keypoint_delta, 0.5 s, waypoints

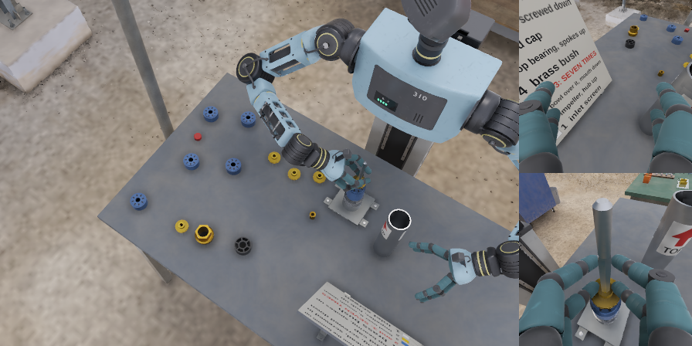R 255 1283 634, 85 50 -15, -18 0 -98, 13, tips 19 -14 131, 19 14 131, -19 15 131, -19 -16 131. L 368 1255 351, -87 50 2, 2 0 100, 112, tips 19 66 131, 19 -66 131, -19 -66 131, -19 66 131. Base. Camera 1477, -3 89 45, 100 3 0

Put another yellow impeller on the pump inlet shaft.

R501528500498501495499501504t500500500i500500500m500485494r500517494 L500500500 B500500500
